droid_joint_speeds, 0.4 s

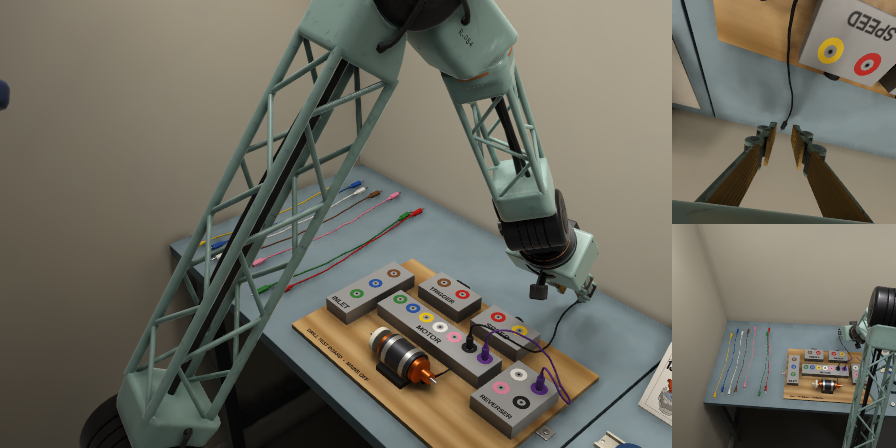R joints 99 30 124 134 17 30, -28 -818 85, 11 -63 -77, 99 17 0, 31. Torso joints 28. Camera -551 133 897, 67 -51 -55, -62 -78 -4

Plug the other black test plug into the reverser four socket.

[0.03, 0.18, 0.08, 0.58, 0.59, -0.57, 0.83, 0.000]
